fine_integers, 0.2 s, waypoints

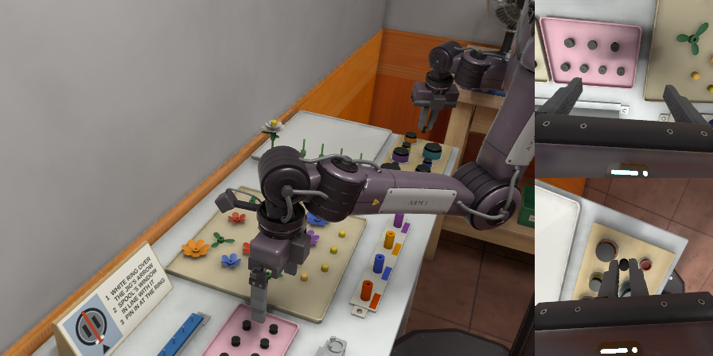R 294 -324 77, 8 -18 -98, -90 -43 0, 13. L 380 481 92, 0 0 -100, 0 -100 0, 110. Base. Camera 149 1059 662, 35 -79 -51, -90 -43 5
29449,-32444,7682,25548,-16175,2563,1280,37973,48121,9165,31402,1,-32,11000,0,0,0

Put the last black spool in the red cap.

26913,-32563,7058,24312,-17796,2448,946,37986,48134,9156,31407,1,-17,11000,2,2,0
